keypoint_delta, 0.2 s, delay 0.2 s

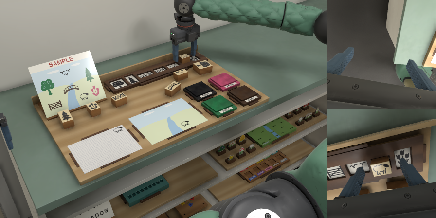R 77 666 1247, 0 100 0, 84 0 54, 73. L -430 570 605, 0 100 0, 90 0 43, 110. Base. Camera 719, -1 60 80, 100 1 0

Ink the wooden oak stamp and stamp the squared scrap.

R524471479497501504501501497 L500500500 B500500500
